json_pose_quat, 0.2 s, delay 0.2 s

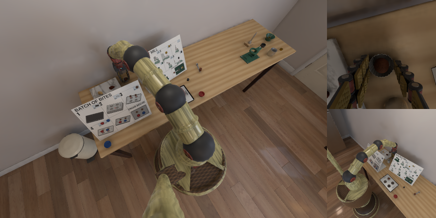R 798 158 33, 0 0 -100, -14 -99 0, 44. Base. Camera 36 167 930, 36 -18 -91, -44 -90 1
{"arm": {"position": [0.798, 0.158, 0.033], "rotation": [0.002, 0.998, -0.068, 0.003], "gripper": 0.044}, "base": [0.000, 0.000, 0.000]}

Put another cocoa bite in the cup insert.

{"arm": {"position": [0.797, 0.158, 0.038], "gripper": 0.043}}
